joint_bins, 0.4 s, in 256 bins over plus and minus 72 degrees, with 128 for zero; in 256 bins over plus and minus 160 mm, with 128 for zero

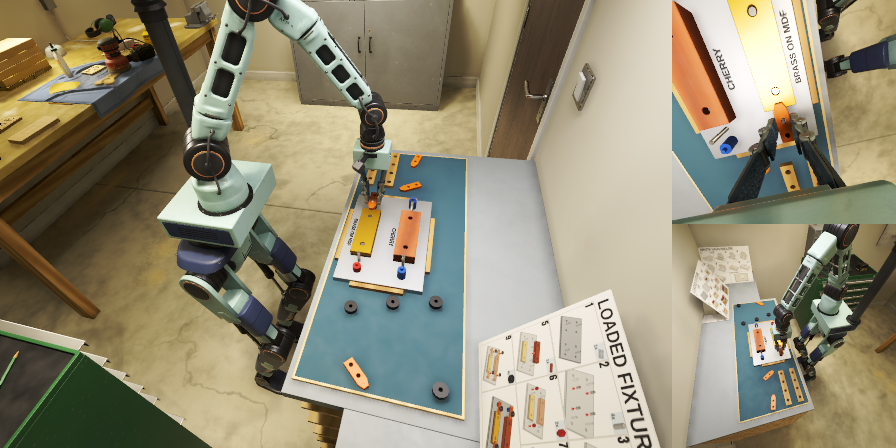R joints -32 26 -7 121 6 33 -70, 400 175 74, 0 0 -100, -100 0 0, 23. Torso joints 402. Base. Camera 549 -608 786, -23 66 -72, 96 25 -8

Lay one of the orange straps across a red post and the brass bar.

128 129 128 128 128 127 128 27 128 128 128 128
